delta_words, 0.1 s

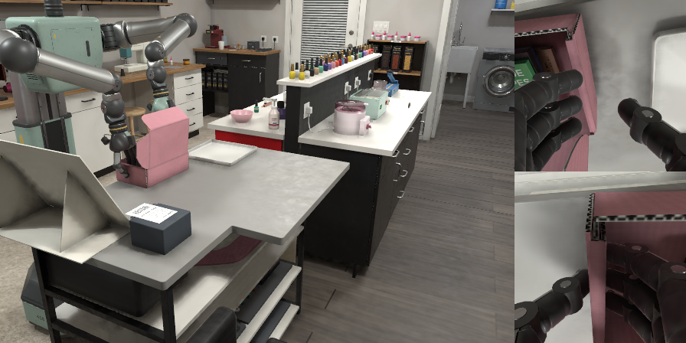R -444 546 1395, 16 99 -7, 44 0 90, 4, tips 0 -13 144, 23 10 146, 0 8 146, -23 7 145. L -336 468 1610, 19 97 -15, 66 -2 75, 29, tips 0 24 145, 23 -23 146, 0 -23 146, -23 -22 147. Base. Camera 588, 0 36 93, 100 -1 0

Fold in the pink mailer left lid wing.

R left 2 down 6 near 1 tipaway 0 close 4t500520491i500488495m500488495r500491496 L left 6 down 19 near 15 tipaway 2 ccw 7 tipleft 3 close 3t500498500i500502500m500501500r500502499 B500500500
